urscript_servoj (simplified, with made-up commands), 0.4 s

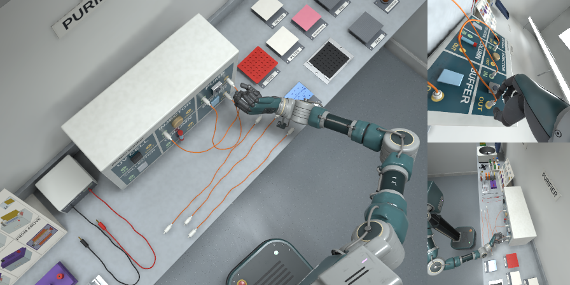R joints 37 61 -62 82 38 39 -46, 649 -269 196, 100 4 0, -4 94 33, 9, tips 10 28 122, 21 57 115, 6 47 91, -10 40 66, -21 39 60. Torso joints 795. Base. Camera 292 161 1483, 20 -19 -96, -66 -76 1
servoj([0.6395, 1.0720, -1.0764, 1.4375, 0.6638, 0.6756, -0.8029])
rq_move(232)
set_thumb([0.010, 0.028, 0.122])
set_index([0.021, 0.057, 0.115])
set_middle([0.006, 0.047, 0.091])
set_ring([-0.010, 0.040, 0.066])
set_little([-0.021, 0.039, 0.060])
set_torso([0.795])
set_base([0.000, 0.000, 0.0000])

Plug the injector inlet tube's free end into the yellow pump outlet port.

servoj([0.6416, 1.0671, -1.0778, 1.4308, 0.6616, 0.6775, -0.8009])
rq_move(216)
set_thumb([0.009, 0.024, 0.124])
set_index([0.021, 0.060, 0.118])
set_middle([0.006, 0.047, 0.094])
set_little([-0.021, 0.039, 0.059])
set_base([0.000, 0.000, 0.0001])
